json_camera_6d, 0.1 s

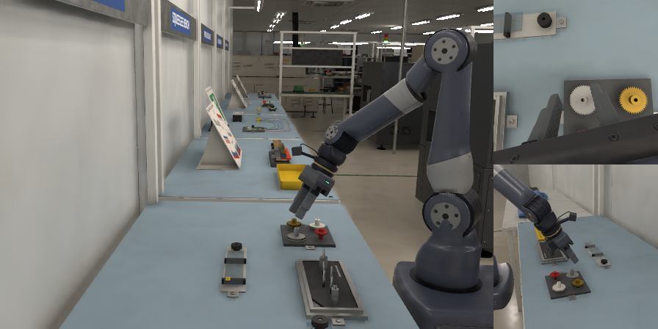R 134 123 1322, -51 86 6, -24 -21 95, 40. Camera 481, 2 -98 -21
{"arm": {"position": [0.134, 0.123, 1.322], "rotation": [-0.826, -0.470, -0.312, -0.240, -0.208, 0.948], "gripper": 0.040}}

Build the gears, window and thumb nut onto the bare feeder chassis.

{"arm": {"position": [0.133, 0.125, 1.326], "rotation": [-0.834, -0.476, -0.279, -0.206, -0.201, 0.958], "gripper": 0.040}}
